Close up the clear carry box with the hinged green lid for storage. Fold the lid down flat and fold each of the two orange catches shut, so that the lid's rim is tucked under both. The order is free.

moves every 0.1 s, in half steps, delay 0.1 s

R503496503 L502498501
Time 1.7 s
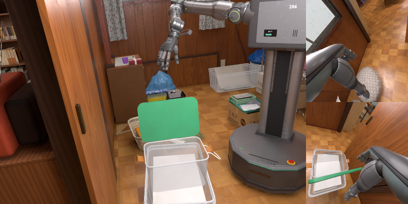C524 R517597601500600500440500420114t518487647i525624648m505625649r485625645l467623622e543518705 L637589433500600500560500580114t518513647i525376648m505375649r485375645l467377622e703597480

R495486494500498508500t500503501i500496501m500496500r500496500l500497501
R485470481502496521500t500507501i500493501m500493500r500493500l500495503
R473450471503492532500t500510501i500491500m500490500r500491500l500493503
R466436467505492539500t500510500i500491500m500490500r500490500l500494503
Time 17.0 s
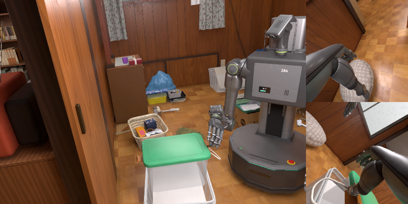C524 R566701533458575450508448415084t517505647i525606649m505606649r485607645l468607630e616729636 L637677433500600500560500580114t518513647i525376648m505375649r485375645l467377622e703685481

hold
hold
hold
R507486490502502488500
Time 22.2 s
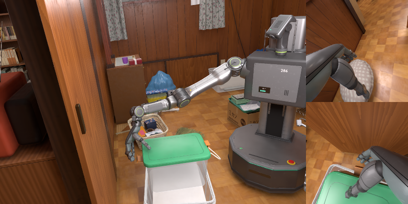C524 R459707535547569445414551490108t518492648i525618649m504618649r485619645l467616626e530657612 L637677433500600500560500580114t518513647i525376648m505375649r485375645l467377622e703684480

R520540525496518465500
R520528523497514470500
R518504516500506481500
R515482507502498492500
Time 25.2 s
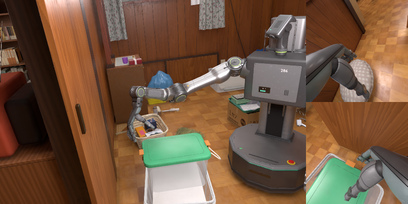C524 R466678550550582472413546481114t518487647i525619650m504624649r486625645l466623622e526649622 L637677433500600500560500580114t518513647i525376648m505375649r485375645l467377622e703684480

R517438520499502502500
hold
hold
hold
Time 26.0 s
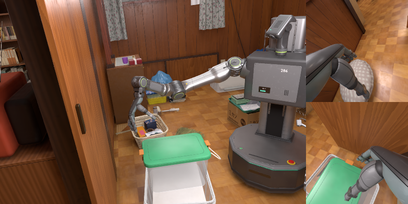C524 R469668553549583471413545482114t518487647i525619650m504624649r486625645l466623622e525647625 L637677433500600500560500580114t518513647i525376648m505375649r485375645l467377622e703685480

hold
hold
hold
hold
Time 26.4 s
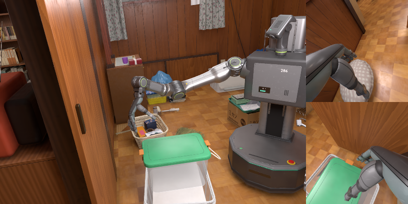C524 R469668553549583472413545482114t518487647i525619650m504624649r486625645l466623622e525647625 L637677433500600500560500580114t518513647i525376648m505375649r485375645l467377622e703685480

hold
hold
hold
hold
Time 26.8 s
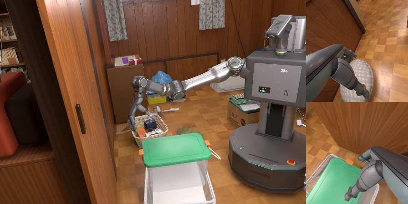C524 R469668553549583472413545482114t518487647i525619650m504624649r486625645l466623622e525647625 L637677433500600500560500580114t518513647i525376648m505375649r485375645l467377622e703685480

done
